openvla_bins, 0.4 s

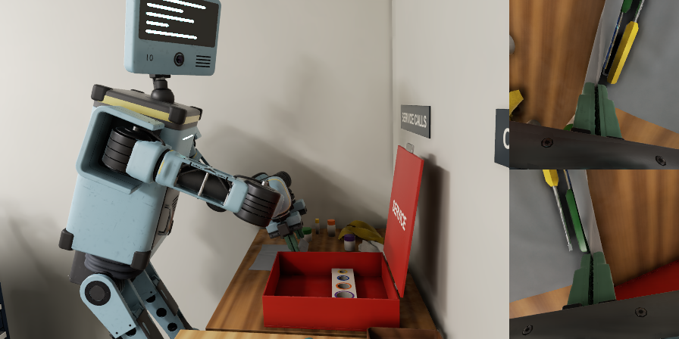R 134 268 1293, 39 92 10, 90 -35 -24, 2. L 166 239 1449, 38 92 9, -91 35 24, 2. Base. Camera 1285, -6 -99 -16

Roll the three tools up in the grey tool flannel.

111 136 133 123 132 108 8 111 136 133 124 131 109 11 128 128 128
